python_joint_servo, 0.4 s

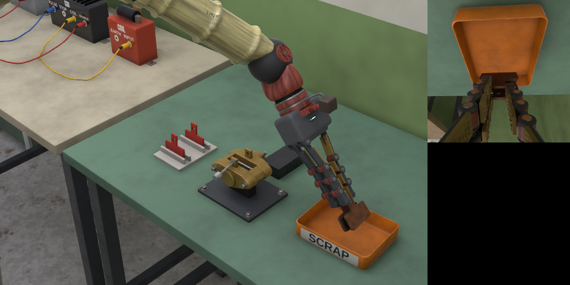R joints 12 44 22 62 -52 39 -87, 815 -310 954, 25 -56 -79, 92 40 0, 17. Torso joints 264. Camera 230 -1146 1752, 31 77 -56, 92 -40 -4
arm.servo_j([0.213, 0.774, 0.388, 1.086, -0.912, 0.678, -1.527])
arm.gripper.move(0.017)
torso.move(0.264)

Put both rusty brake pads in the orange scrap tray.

arm.servo_j([0.211, 0.788, 0.404, 1.078, -0.942, 0.659, -1.496])
arm.gripper.move(0.000)
